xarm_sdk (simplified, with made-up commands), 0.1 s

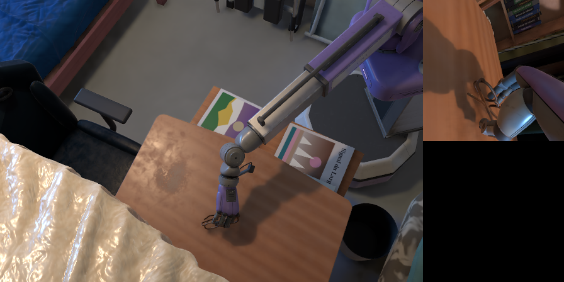R 742 481 782, 46 21 -86, -7 98 21, 35, tips 14 18 122, 21 68 123, 4 67 123, -13 65 120, -28 65 108. Camera 702 816 2164, 2 -41 -91, -98 19 -10
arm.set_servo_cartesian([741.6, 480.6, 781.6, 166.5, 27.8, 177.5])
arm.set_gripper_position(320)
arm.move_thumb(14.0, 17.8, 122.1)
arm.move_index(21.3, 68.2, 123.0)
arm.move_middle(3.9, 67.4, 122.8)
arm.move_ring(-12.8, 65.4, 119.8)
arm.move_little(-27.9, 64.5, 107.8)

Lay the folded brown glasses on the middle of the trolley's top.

arm.set_servo_cartesian([741.9, 480.5, 775.2, 166.5, 27.9, 177.5])
arm.set_gripper_position(182)
arm.move_thumb(13.2, 30.1, 120.1)
arm.move_index(21.1, 61.9, 122.0)
arm.move_middle(4.1, 64.1, 121.9)
arm.move_ring(-12.6, 62.4, 119.0)
